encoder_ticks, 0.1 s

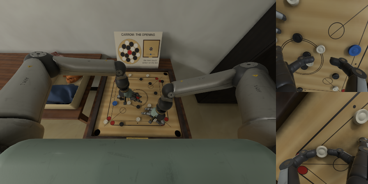R joints 80 35 -116 124 -62 -18 124, 318 -120 2, -10 10 -99, 65 76 1, 25, tips 0 -23 128, 23 97 134, 0 20 129, -23 100 131. L joints 84 25 -105 105 -72 -10 77, 460 80 45, 1 -4 -100, 2 100 -4, 37, tips 0 28 129, 23 -102 129, 0 -27 130, -23 -99 132. Torso joints 714. Base. Head 0 57. Camera 125 0 677, 54 0 -84, 0 -100 0
2962,2449,732,3459,1342,1847,3462,25,0,-23,128,23,97,134,0,20,129,-23,100,131,3005,2336,851,3238,1234,1935,2926,37,0,28,129,23,-102,129,0,-27,130,-23,-99,132,714,0,0,2048,2048,2697

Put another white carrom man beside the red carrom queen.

2970,2447,737,3463,1330,1861,3472,10,0,-21,127,23,91,139,0,16,128,-23,93,137,3017,2408,819,3352,1242,1904,3074,37,0,28,129,23,-102,130,0,-26,130,-23,-102,129,715,0,0,2048,2049,2697
